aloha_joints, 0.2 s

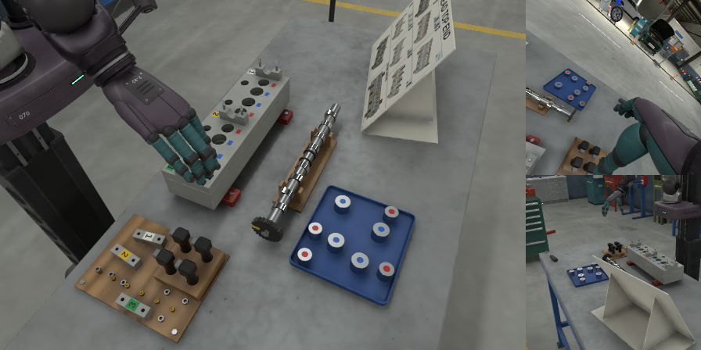R joints -14 11 -14 127 21 6 -19, 476 22 1167, 0 0 -100, 100 0 0, 96, tips 15 -12 123, 21 106 124, 4 106 125, -13 107 122, -28 104 102. Torso joints 875. Base. Camera 801 -235 1568, -37 53 -76, 85 52 -5
[-0.244, 0.194, -0.246, 2.216, 0.370, 0.098, -0.339, 1.00, 0.015, -0.012, 0.123, 0.021, 0.106, 0.124, 0.004, 0.106, 0.125, -0.013, 0.107, 0.122, -0.028, 0.104, 0.102, 0.875, 0.000, 0.000, 0.000]

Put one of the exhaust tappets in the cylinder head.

[-0.226, 0.192, -0.232, 2.217, 0.377, 0.099, -0.349, 1.00, 0.015, -0.012, 0.123, 0.021, 0.106, 0.124, 0.004, 0.106, 0.125, -0.013, 0.107, 0.122, -0.028, 0.104, 0.102, 0.875, 0.005, 0.042, 0.049]
